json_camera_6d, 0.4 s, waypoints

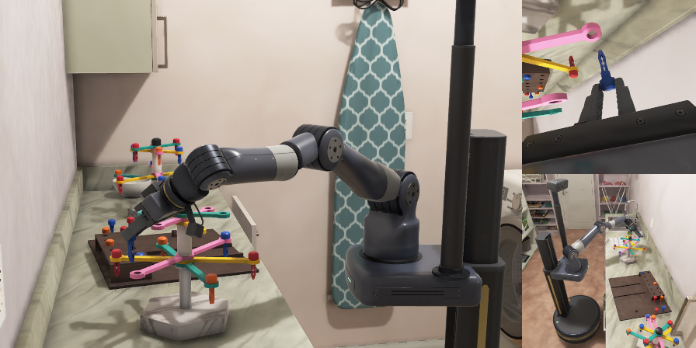R -255 115 1430, -71 57 42, -40 17 -90, 21. Base. Camera 633, 0 -98 -19
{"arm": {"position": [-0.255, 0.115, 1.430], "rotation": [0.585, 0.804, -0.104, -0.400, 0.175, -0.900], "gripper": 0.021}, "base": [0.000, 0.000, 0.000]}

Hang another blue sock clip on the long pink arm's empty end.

{"arm": {"position": [-0.244, 0.130, 1.432], "rotation": [0.567, 0.817, -0.100, -0.412, 0.176, -0.894], "gripper": 0.000}, "base": [0.000, 0.000, 0.000]}
